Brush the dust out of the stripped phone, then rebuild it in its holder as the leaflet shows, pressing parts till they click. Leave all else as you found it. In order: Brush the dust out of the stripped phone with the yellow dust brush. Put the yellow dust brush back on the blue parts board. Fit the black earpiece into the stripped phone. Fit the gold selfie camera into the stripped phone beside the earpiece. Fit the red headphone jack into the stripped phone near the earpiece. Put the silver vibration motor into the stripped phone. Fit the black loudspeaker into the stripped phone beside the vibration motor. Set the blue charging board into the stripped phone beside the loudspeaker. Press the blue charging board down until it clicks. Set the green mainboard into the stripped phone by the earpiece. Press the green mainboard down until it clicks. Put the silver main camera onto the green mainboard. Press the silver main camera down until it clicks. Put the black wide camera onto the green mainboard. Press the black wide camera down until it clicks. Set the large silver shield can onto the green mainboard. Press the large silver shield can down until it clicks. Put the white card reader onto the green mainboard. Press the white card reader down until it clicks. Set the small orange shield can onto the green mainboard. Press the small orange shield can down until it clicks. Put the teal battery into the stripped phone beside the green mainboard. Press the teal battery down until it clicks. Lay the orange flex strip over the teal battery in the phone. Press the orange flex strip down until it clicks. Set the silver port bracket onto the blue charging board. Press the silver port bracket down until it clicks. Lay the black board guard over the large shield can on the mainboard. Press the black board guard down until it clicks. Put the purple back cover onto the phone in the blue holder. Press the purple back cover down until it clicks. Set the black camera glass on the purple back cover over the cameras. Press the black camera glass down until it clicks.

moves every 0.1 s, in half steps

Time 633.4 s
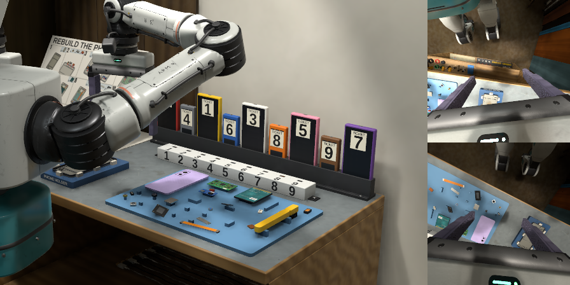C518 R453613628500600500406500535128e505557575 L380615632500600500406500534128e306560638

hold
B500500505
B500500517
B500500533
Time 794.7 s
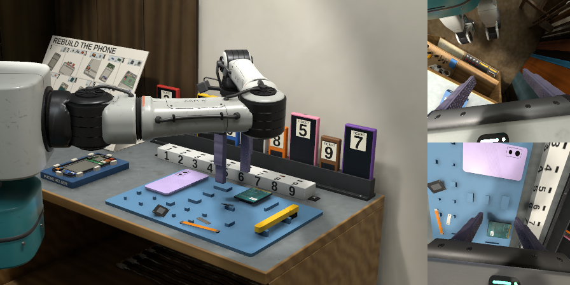C518 R517644639499600500562500579085e525585566 L346615622500600500400500496128e275560600

R572500461
R551504473
R529508485
R512508493
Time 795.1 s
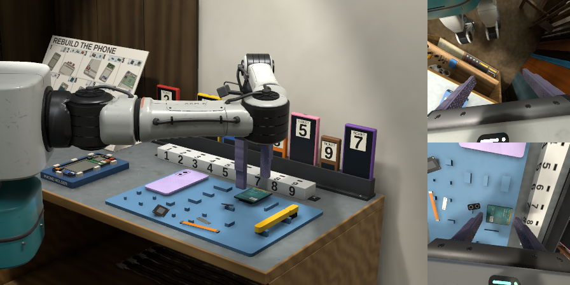C518 R526645634500600500562500579085e526585559 L346615622500600500400500496128e275560600

hold
R500500500
hold
R499502502
R499512502
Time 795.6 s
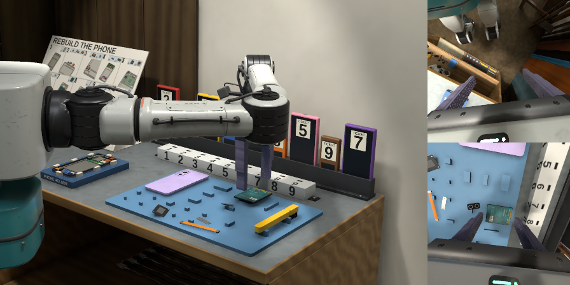C518 R526646634500600500562500579085e526585559 L346615622500600500400500496128e275560600

R500524500
R500528500
R498528499
R500520500
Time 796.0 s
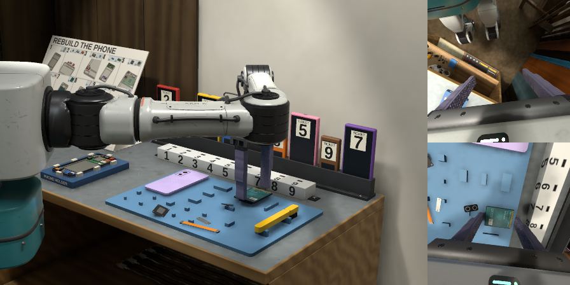C518 R526652633500600500562500579085e526585559 L346615622500600500400500496128e275560600

R500514500
hold
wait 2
R500500500500500500496
hold
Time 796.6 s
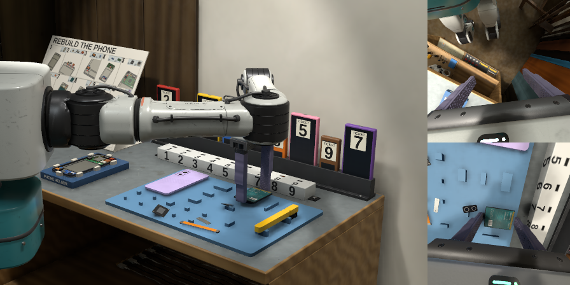C518 R526653633500600500562500579085e526585559 L346615622500600500400500496128e275560600

hold
hold
R500500500500500500496
hold
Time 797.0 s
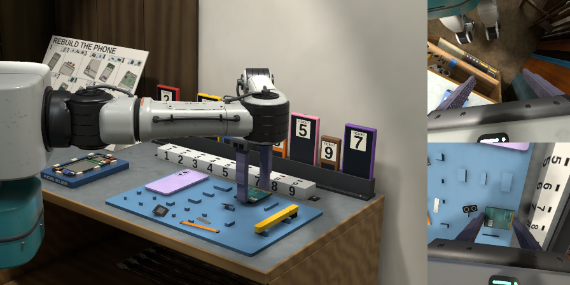C518 R526653633500600500562500579077e526585559 L346615622500600500400500496128e275560600

R500500500500500500496
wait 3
R500500500500500500496
hold
hold
R500482500
R493466503
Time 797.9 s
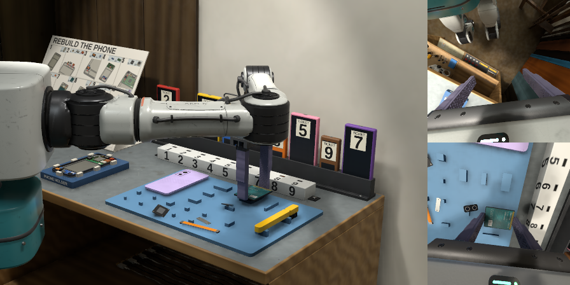C518 R526651634500600500562500579075e526585559 L346615622500600500400500496128e275560600

R468460513
R440466523
R417478533
R403490537
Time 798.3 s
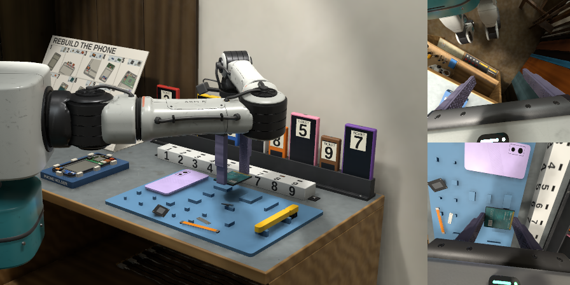C518 R511645639500600500562500579075e525585565 L346615622500600500400500496128e275560600

R397498539e489492557 Le498500499
R397500539
R399498540
R398500537
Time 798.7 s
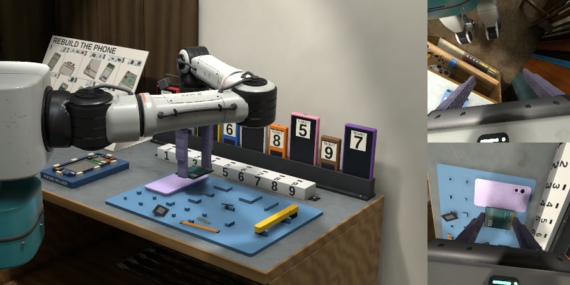C518 R489644648501600499562500579075e522583579 L346615622500600500400500496128e275560600

R397500539
R397500539
R397500539
R399500540e453490570
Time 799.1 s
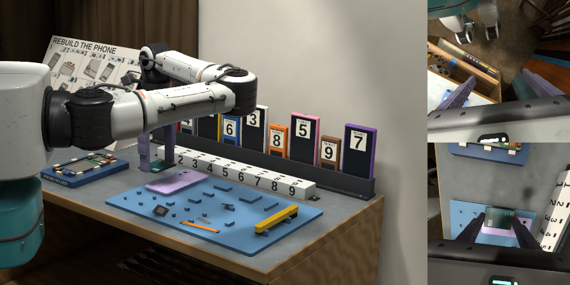C518 R466645657500600499562501579075e513583596 L346615622500600500400500496128e275560600

R399500540
R399498540
R398500537
R399500540
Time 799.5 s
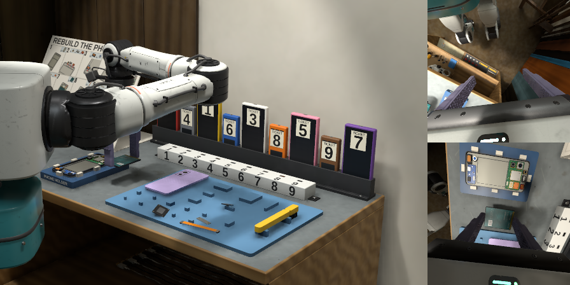C518 R443645665500600499562501579075e499581612 L346615622500600500400500496128e275560600

R399500540502498501500
R400500538
R412504534
R431508527
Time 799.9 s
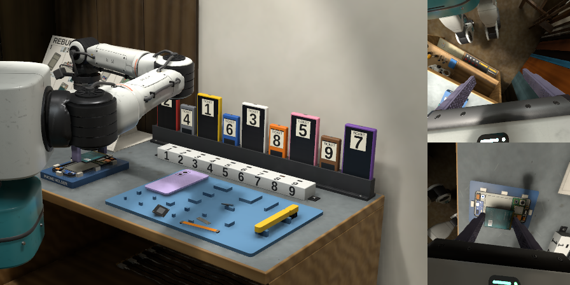C518 R423645673500600499561501579075e481581624 L346615622500600500400500496128e275560600

R459516516
R481518507
R493512503
hold
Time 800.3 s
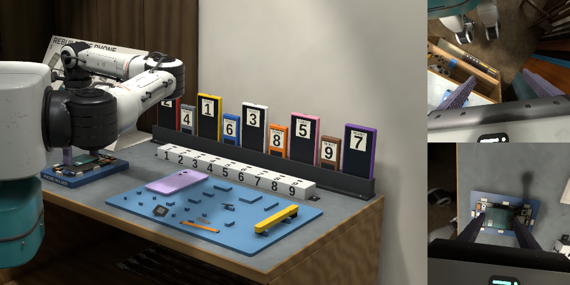C518 R418648675500600500561500579075e475583626 L346615622500600500400500496128e275560600

hold
hold
R501506498
R500514500
R500516500
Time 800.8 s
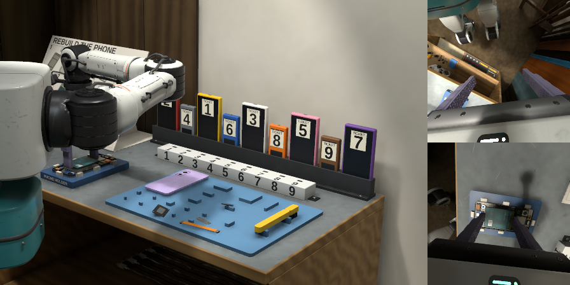C518 R419650675500600500561500579075e476584626 L346615622500600500400500496128e275560600

R500510500
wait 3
R500500500500500500510
R500500500500500500504
R500492500
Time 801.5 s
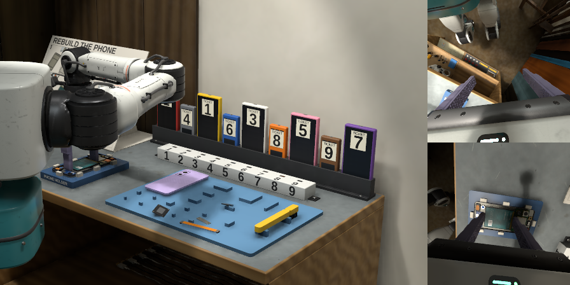C518 R419651675500600500561500579075e476584626 L346615622500600500400500496128e275560600

R500478500
R500474500
R500486500
hold
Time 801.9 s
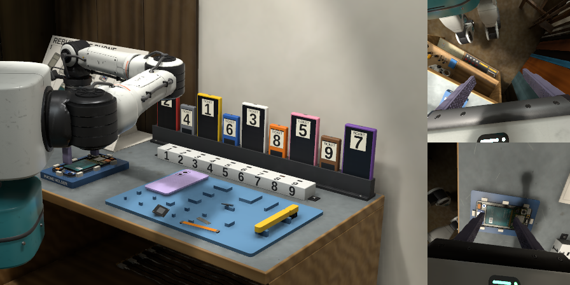C518 R419647675500600500561500579079e476582626 L346615622500600500400500496128e275560600

hold
hold
R500500500
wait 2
R500500500500500500460
R500500500500500500460
R500500500500500500460
hold
R500500500500500500460
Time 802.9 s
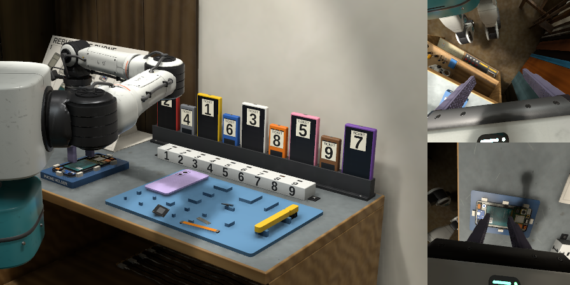C518 R419647675500600500561500579039e475582626 L346615622500600500400500496128e275560600

R500500500500500500461
hold
hold
hold
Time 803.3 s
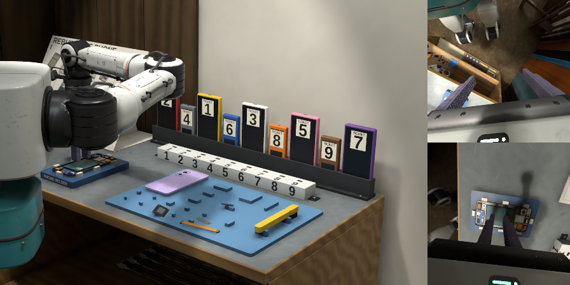C518 R419647675500600500561500579012e475582626 L346615622500600500400500496128e275560600

hold
hold
hold
R500506500
R500518500
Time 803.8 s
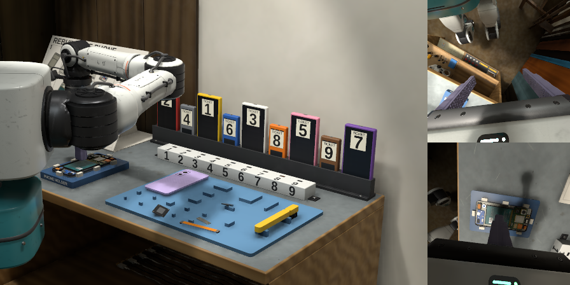C518 R419647675500600500561500579000e475583626 L346615622500600500400500496128e275560600

R500524500
R500518500
R500512500
R500512500
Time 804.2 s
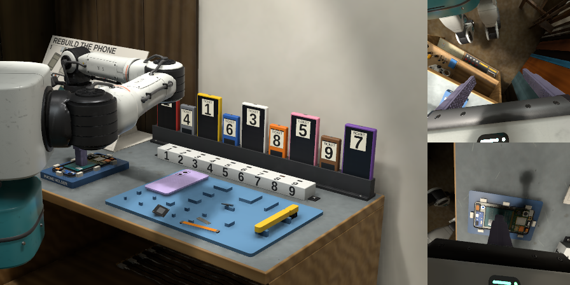C518 R419651675500600500561500579000e476584626 L346615622500600500400500496128e275560600

R500520500e498502499
R500528500
R500530500
hold
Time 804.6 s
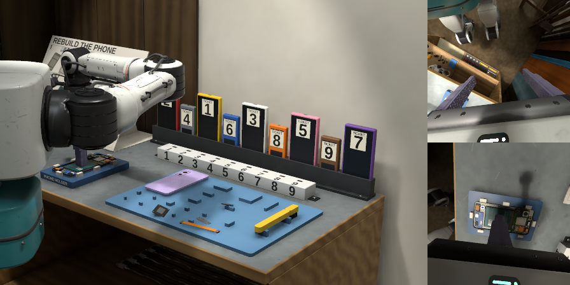C518 R419651675500600500561500579000e476584626 L346615621500600501400500496128e275559600

R500522500
R500508500
R500502500
hold
R500502500
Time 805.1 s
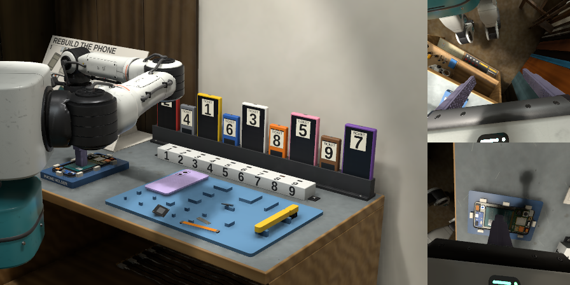C518 R419651675500600500561500579000e475584626 L346615622500600500400500496128e275560600

hold
hold
R502482497500500500540
R509464489500504500540
R530464467502516501540
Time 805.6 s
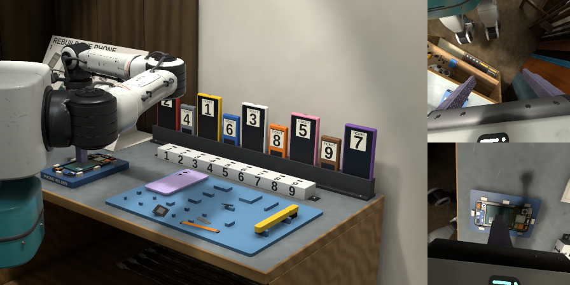C518 R419647674500600500562500578000e477582626 L346615622500600500400500496128e275560600

R554480445500528500540
R567490432500536500540
R571496426498538499540
R571498426497538501540
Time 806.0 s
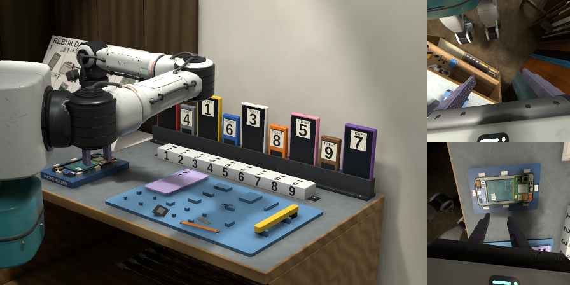C518 R433644660500600501580499560055e494581616 L346615622500600500400500496128e275560600

R569500425497538501540
R570502424497538501528
R572502425498536499500
R572502425498536499500
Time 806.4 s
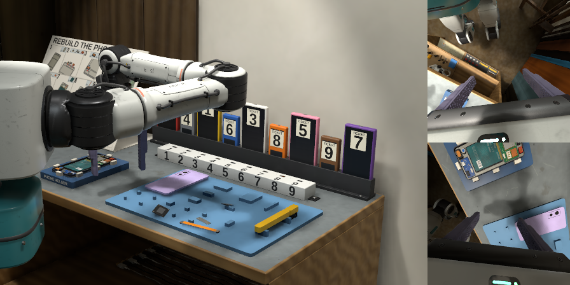C518 R448644644500600501593500536103e510582600 L346615622500600500400500496128e275560600

R571500426497538501500
R572500425497538501500
R572500425498538499500
R571502426498538499500
